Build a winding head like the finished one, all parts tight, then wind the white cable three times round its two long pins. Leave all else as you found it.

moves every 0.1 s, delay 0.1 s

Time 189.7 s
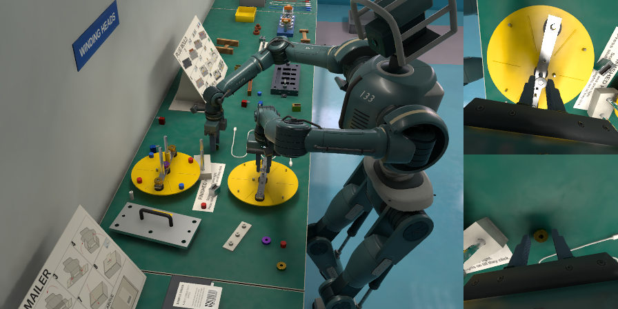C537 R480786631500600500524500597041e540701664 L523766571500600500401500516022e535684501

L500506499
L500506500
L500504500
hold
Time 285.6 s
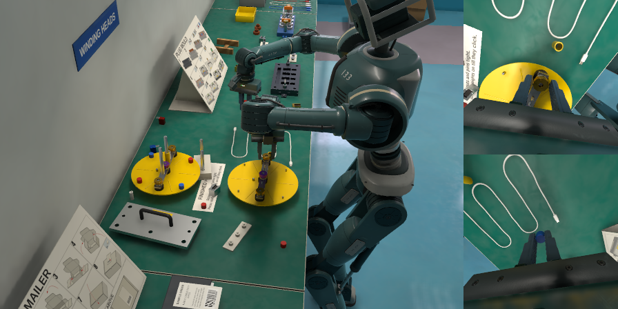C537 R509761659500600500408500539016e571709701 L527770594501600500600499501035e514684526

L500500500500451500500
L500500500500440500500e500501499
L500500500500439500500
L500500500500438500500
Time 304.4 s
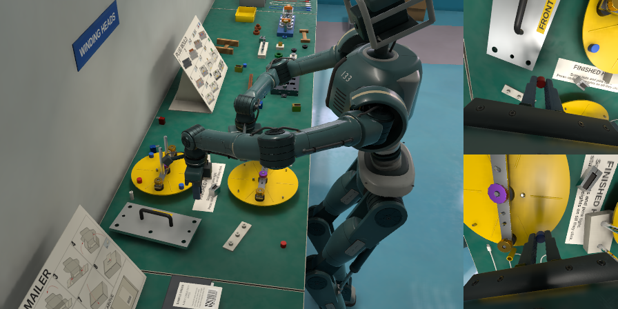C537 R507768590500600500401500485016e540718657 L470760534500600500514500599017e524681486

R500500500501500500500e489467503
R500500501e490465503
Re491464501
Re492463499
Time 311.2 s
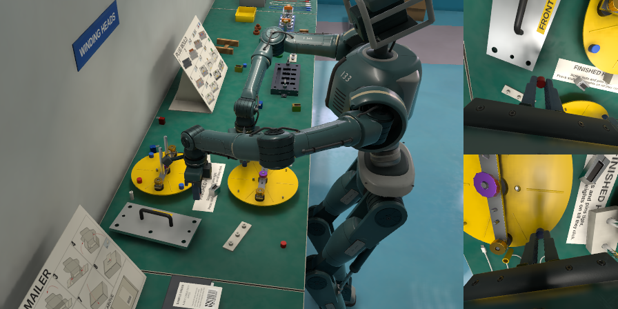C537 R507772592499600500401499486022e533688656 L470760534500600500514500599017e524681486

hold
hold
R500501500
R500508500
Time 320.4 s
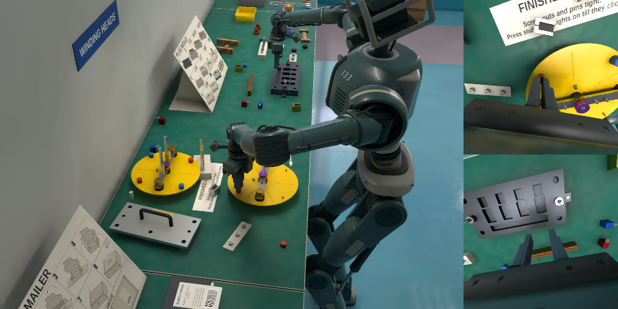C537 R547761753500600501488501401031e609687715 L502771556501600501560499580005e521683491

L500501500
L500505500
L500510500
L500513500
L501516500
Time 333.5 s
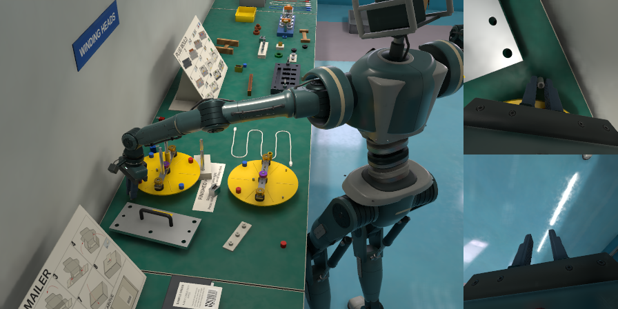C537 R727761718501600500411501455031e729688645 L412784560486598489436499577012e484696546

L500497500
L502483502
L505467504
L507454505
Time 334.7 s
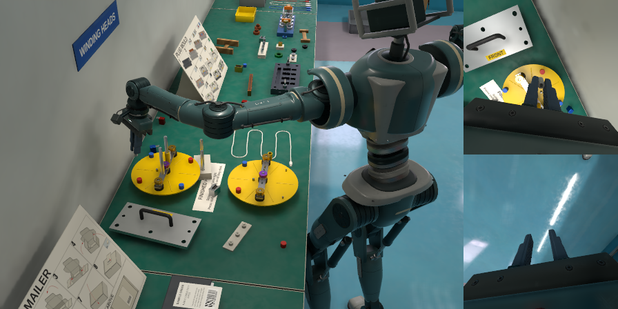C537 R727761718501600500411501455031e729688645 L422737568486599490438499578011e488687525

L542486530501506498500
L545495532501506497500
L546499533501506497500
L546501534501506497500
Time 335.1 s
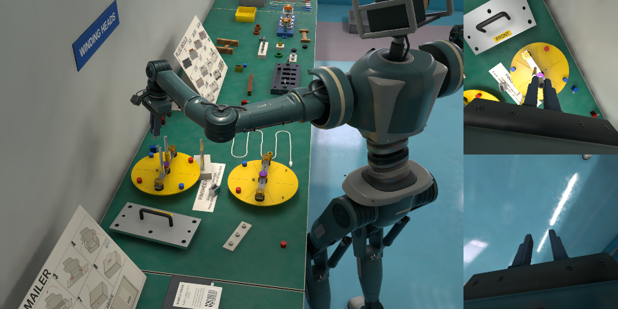C537 R727761718501600500411501455031e729688645 L439732580488599492444500583011e489687523

L546502533501507497500
L546501533501507497500
L546501533501506497500
L546501533501506497500
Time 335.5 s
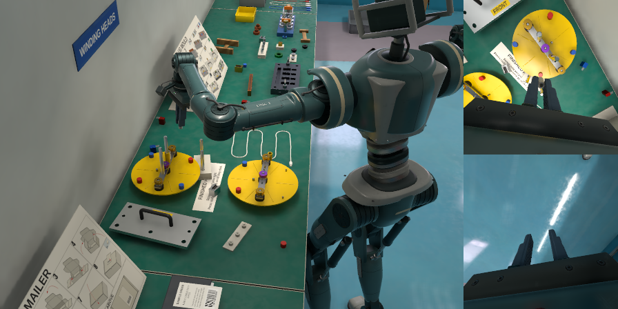C537 R727761718501600500411501455031e729688645 L459732593490599494452500588011e488686526

L546501533501507497500
Re500501500 L545500532501507497500e494491521
L545500533502506497500
L545499533502506497500
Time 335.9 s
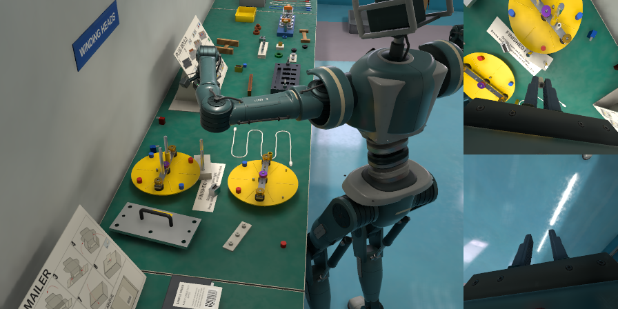C537 R727761718501600500411501455031e729688645 L478732607493600496461501592011e485683535

L546501532501506497500
L545500532501506498500e496488535
L545501533501506498500e497487536
L545501533501506497500e499488538
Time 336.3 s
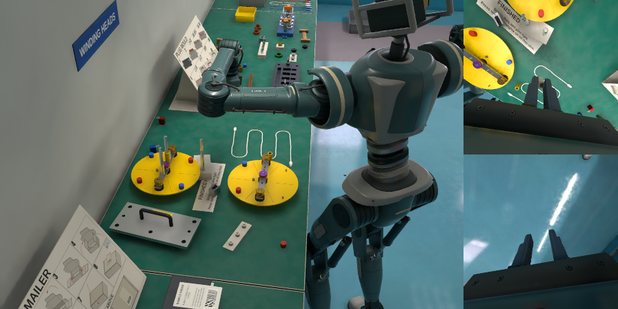C537 R727761718501600500411501455031e729688645 L495732619496600497468501595011e483680546

L544504531501506497500e501491539
L541513529502506498500e503497539
L537525526502506498500e504500536
L525539518e503509528
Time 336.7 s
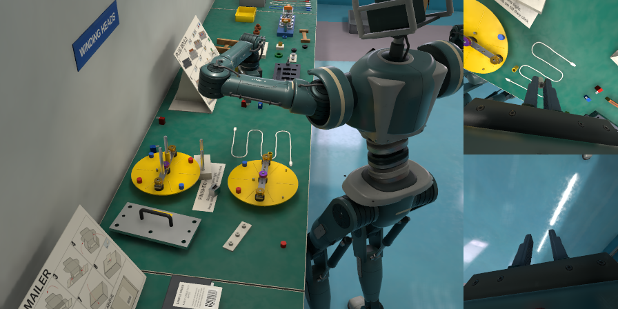C537 R727761718501600500411501455031e729688645 L515736633499600499477500597011e484676567

L512548509500502499500e501516517
L503548502e500517509
L500540500
L499523500
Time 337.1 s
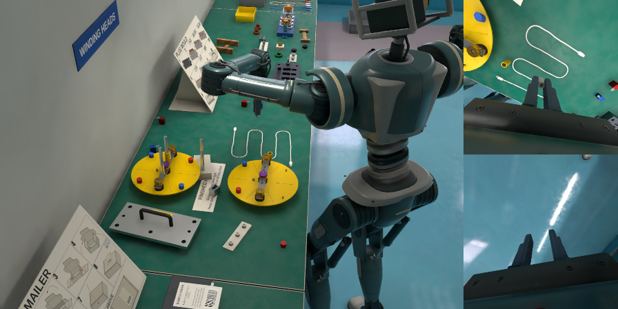C537 R727761718501600500411501455031e729689645 L520754636500600499480501598011e485682573

hold
hold
hold
hold
hold
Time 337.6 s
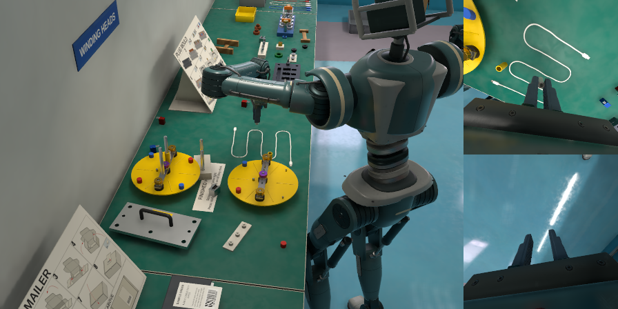C537 R727761718501600500411501455031e729689645 L520758636500600500480500598011e485683573

B501499502
B502497507
B504493516
B506489525
B508485533
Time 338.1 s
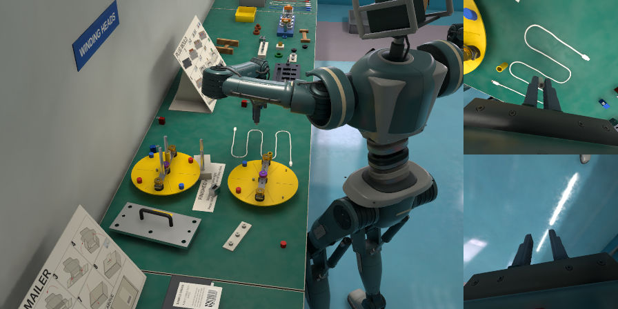C537 R724761723501600501412501452031e728689652 L519758635500600500477500597011e486683570

B510481541
B512478549
B514476555
B516473561
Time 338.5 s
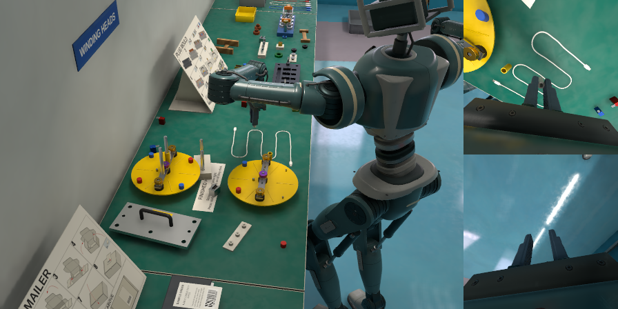C537 R709761742501600501419501442031e721689674 L517758630500600500465500594011e493683560

B518470568
B520468574
B521466578
B522465580
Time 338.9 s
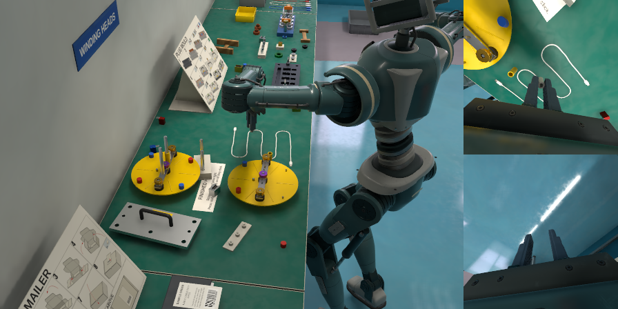C537 R679761770501600501432501426031e704689707 L514758621500600500447500585011e505683548

B522464583
B523463585
B523462587
B523463586
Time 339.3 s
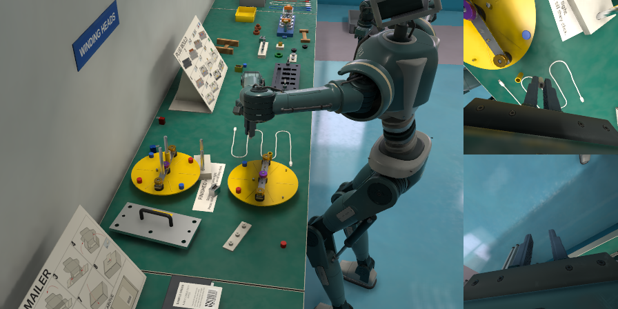C537 R638761794500600501452501412031e677689739 L513758610500600500428500569011e523683536

B523463585
B522464582
B522465580
B521467578
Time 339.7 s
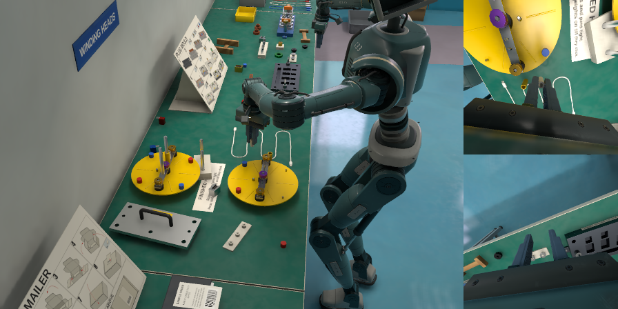C537 R597761807500600501472501404031e651689759 L515758600500600500415500552011e537683531

B520468573
B518470568
B516473561
B514476556
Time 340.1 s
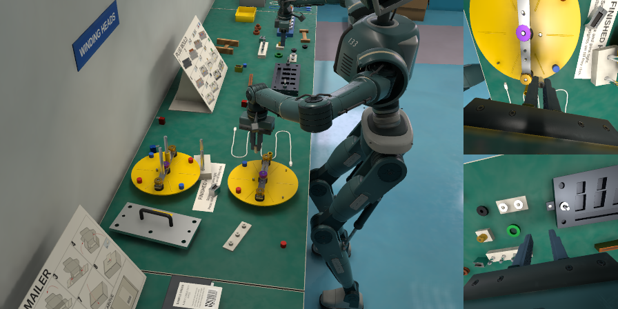C537 R550761810500600501495501400031e610689777 L519758590500600500405500531011e559683528

B512479549
B510482541
B508485533
B506489525
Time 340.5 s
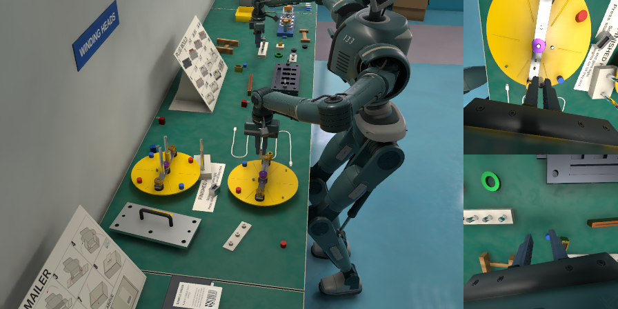C537 R525761807500600501508501400031e593689782 L522758585500600500402500518011e567683528

B504493516
B502496508
hold
hold
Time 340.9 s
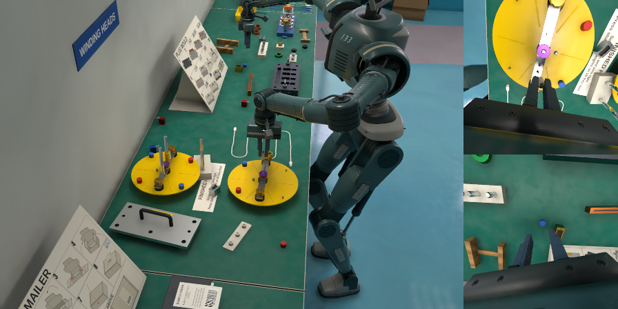C537 R515761805500600501513501401031e584689783 L523758583500600500401500513011e572683529

hold
hold
hold
R497517499 L503505497490499501500
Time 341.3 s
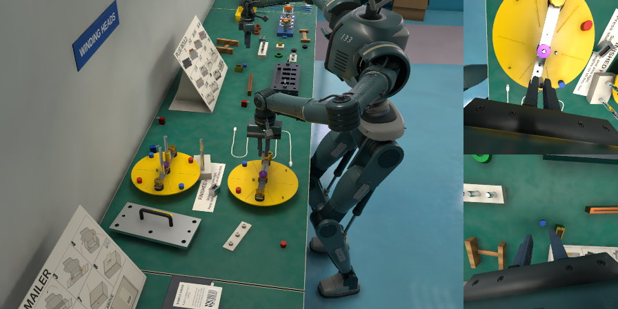C537 R515761805500600501513501401031e584689783 L523758583500600500401500513011e572683529

R495535498500499500500 L505508494482498503500
R494547498 L503506496485499503500
R495547498 L501502498
R498542498
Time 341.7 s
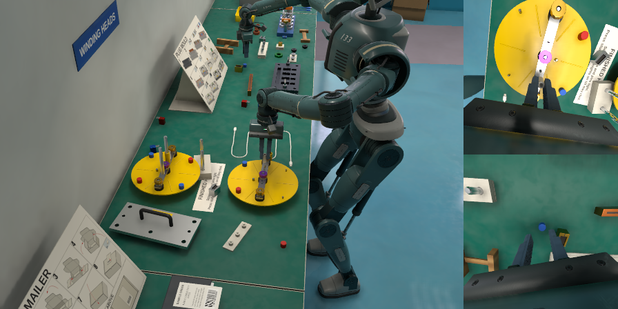C537 R513778804500600501514501401031e577692781 L524760581497598482401499512011e567683532

R499534499
R500520500 L500500501
R500507500500499500469
hold
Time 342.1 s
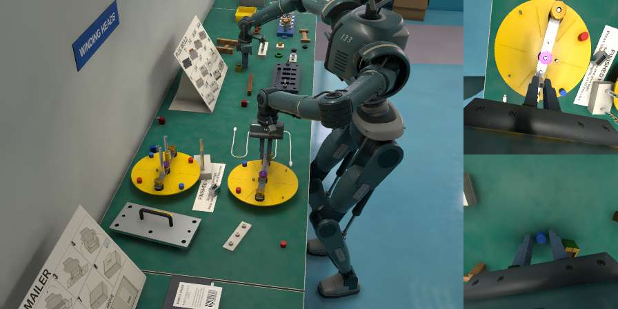C537 R513788804500600501515501401027e573695779 L524761581497598482401500512011e567683532

hold
hold
R500496500
R500481500
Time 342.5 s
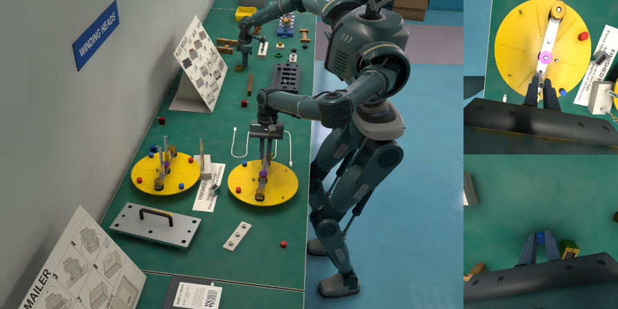C537 R513787804500600501515501401017e573695779 L525761581498598482401500512011e567683532

R500464499
R500453492499498500500
R499450483499495500500
R498460468500490500500
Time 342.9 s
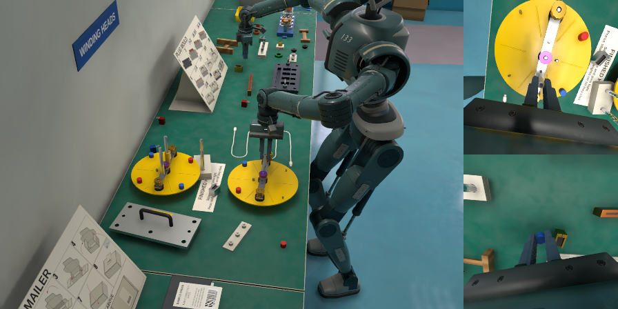C537 R512770801500600500518500402017e581690782 L525761581498598482401500512011e567683532

R497472456500486500500
R496486448500484499500
R496495445500484499500
R496500443500483499500
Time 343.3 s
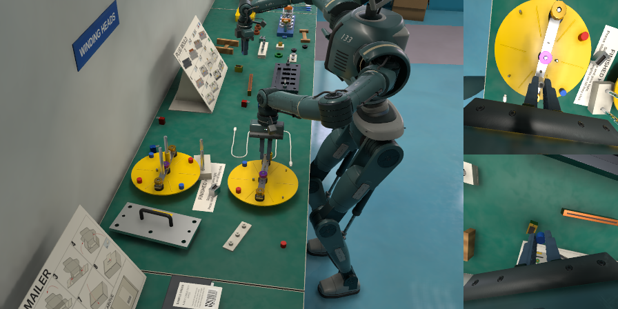C537 R511762784500600501536501407017e584689783 L525761581498598482401500512011e567683532

R496500442499483500500
R496499443499483500500e483497496
R496499444500483500500e480497495
R495499443500483500500e475497492
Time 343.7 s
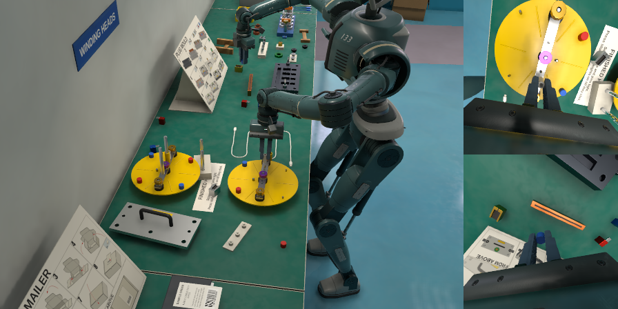C537 R509762760500600501558501418017e579689782 L525760581498598482401500512011e567682532

R496500444499483500500e474499489
R496499443499483500500e471498487
R497500443500483500500
R496500443500483500500
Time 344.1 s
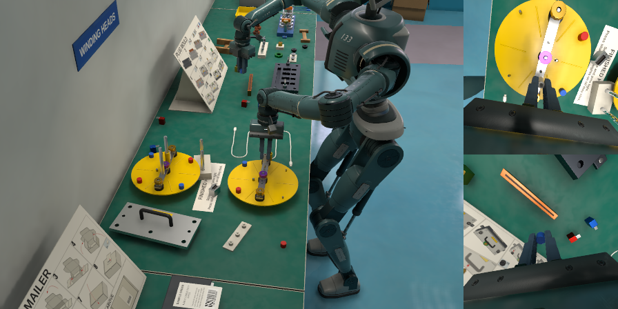C537 R507761736500600500576501435017e568688778 L525760581497598482401500512011e567683532

R496500443500483500500
R495499444499483500500
R496499444499483500500e464498471
R496500444500483500500
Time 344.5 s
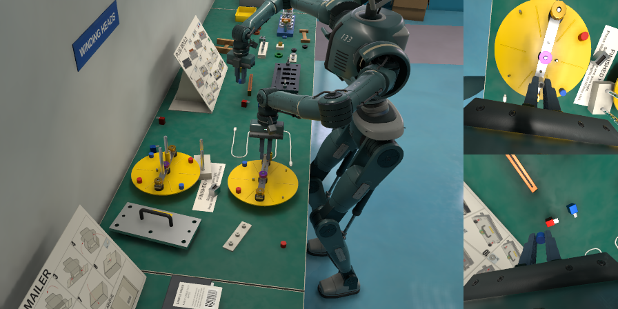C537 R505761709500600500591500458017e550688765 L525761581498598482401500512011e567683532

R495499444500483500500
R495499443500483500500
R496499443500483500500
R496500444500483500500
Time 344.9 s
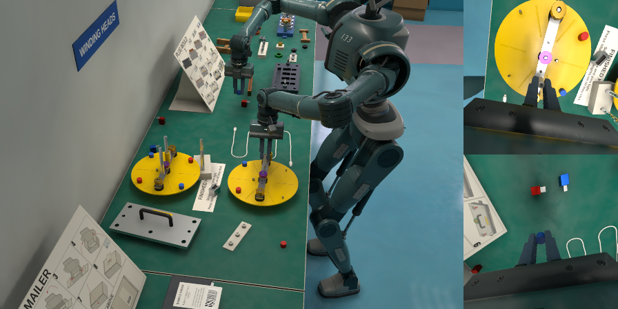C537 R503761686500600501598500482017e537688749 L525761581498598482401500512011e567683532

R495500443499483500500e476499454
R495500444499483500500e480501453
R496499445500484501500e483502451
R497499450500485501500
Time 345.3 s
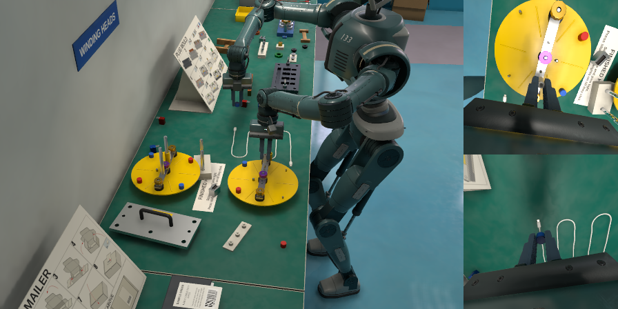C537 R500761662500600501600500506017e528689729 L524761581497598482401500512011e567683532

R497499459499488500500
R498499476499493500500
R499500491
hold
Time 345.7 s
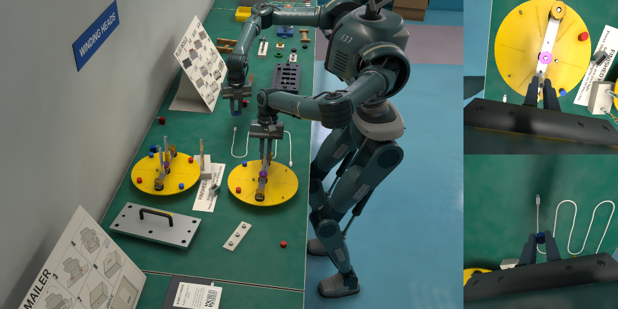C537 R500761651500600500598500518017e526690719 L525761581497598482401500512011e567683532

hold
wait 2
R500499501
hold
hold
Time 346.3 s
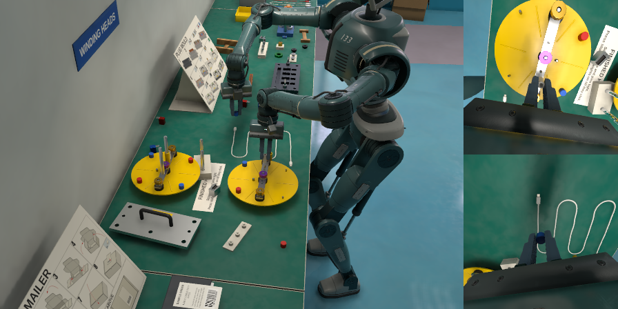C537 R500761651500600500598500518017e526690719 L525761581498598482401500512011e567683532

hold
L501506506
L502511511500500499500
L502511508
L500508501
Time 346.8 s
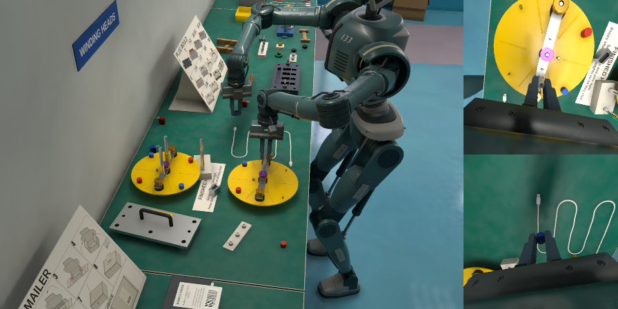C537 R500761651500600500598500518017e526690719 L525763584498598482401501512011e565684534

R500500500 L500506496
L500506496
L500505498
L500505500
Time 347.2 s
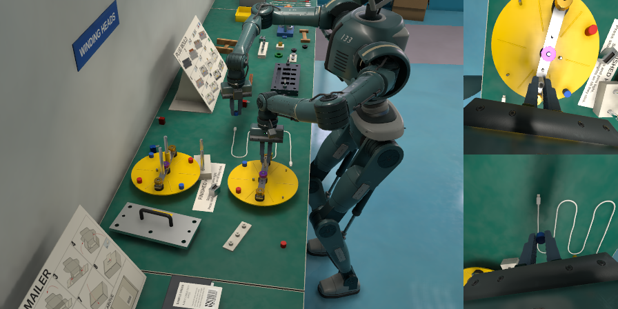C537 R500761651500600500598500518017e526690719 L525766583498598482401501512011e565685534

hold
hold
hold
L500505500
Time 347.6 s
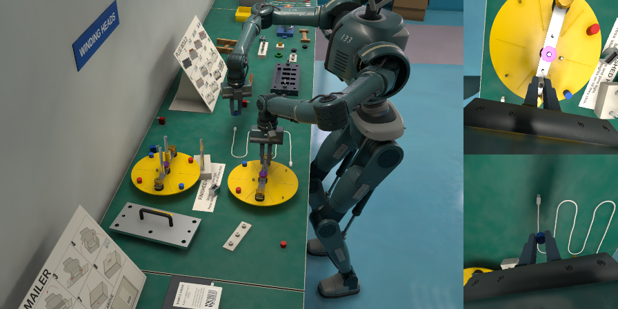C537 R499761651500600500598500518017e526690719 L525767583498598482401500512011e565686534

L500510500
L501512499
L501515498
L501516498
